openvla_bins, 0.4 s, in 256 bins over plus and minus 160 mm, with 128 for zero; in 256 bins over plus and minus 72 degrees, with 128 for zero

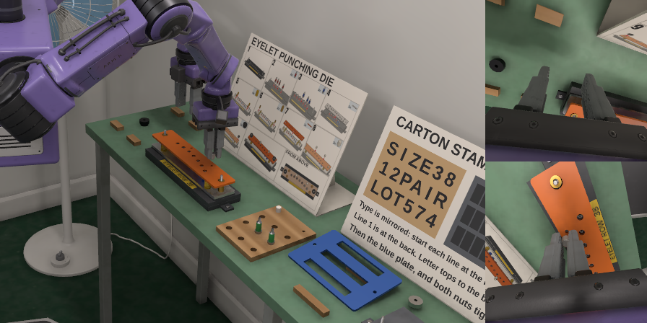R -69 -23 1683, -8 87 49, -94 10 -33, 11. L -143 -146 1883, -7 87 48, 69 39 -61, 46. Base. Camera 902, 8 -87 -49

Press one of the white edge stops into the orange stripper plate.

128 128 128 128 128 128 18 125 116 151 130 103 114 126 128 128 128
